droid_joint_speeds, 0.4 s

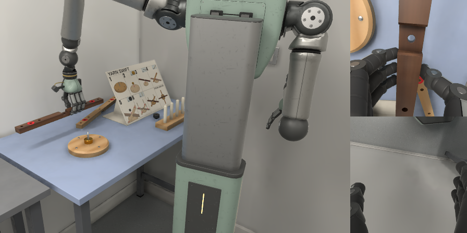R joints -14 2 -2 123 6 -108 -93, 366 -237 905, 1 0 -100, 0 100 0, 126, tips 0 -75 145, 23 74 147, 0 74 147, -23 74 147. L joints 44 121 -113 100 -25 12 -33, 29 684 948, -1 0 -100, 25 97 0, 25, tips 0 22 144, 23 -21 147, 0 -21 146, -23 -21 146. Torso joints 885. Base. Camera -1019 -167 1477, 87 30 -39, 34 -94 5

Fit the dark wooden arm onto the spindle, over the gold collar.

[0.00, 0.00, 0.00, 0.00, 0.00, 0.00, 0.00, 0.00, 0.000, 0.000, 0.000, 0.000, 0.000, 0.000, 0.000, 0.000, 0.000, 0.000, 0.000, 0.000, 0.00, 0.32, -0.24, 0.67, 0.15, -0.44, -0.02, 0.92, 0.000, 0.000, 0.000, 0.000, 0.000, 0.000, 0.000, 0.000, 0.000, 0.000, 0.000, 0.000, 0.000, 0.000, 0.000, 0.000]
